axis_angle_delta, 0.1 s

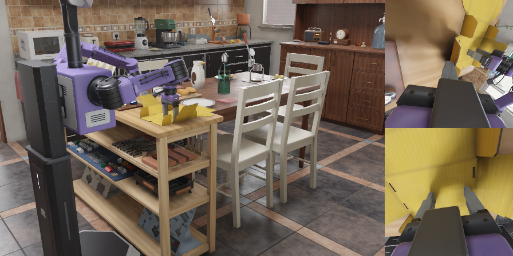R 530 -29 15, 0 0 -100, 0 -100 0, 72. L 540 199 80, 0 -64 -77, 0 -77 64, 0. Base. Camera -639 -1481 571, 64 70 -32, 74 -68 -1

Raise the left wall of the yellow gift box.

right position: 0.1 0.0 -0.7; rotation: -0.41 0.49 -0.77 0.2; gripper: 7.2
left position: 0.1 -5.2 2.9; rotation: 1.00 0.01 0.00 10.6; gripper: 0.0
base: 0.0 0.0 0.0
